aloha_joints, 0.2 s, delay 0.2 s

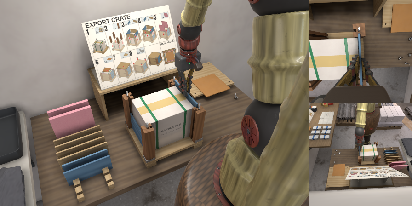R joints 32 26 36 90 -1 28 -14, 501 -292 245, 0 -1 -100, -29 -96 1, 7. Torso joints 409. Base. Camera -40 346 917, 57 -48 -67, -67 -75 -3
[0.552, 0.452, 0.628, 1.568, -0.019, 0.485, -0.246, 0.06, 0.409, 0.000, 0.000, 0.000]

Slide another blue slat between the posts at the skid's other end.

[0.551, 0.471, 0.635, 1.559, -0.019, 0.469, -0.245, 0.09, 0.409, 0.000, 0.000, 0.000]
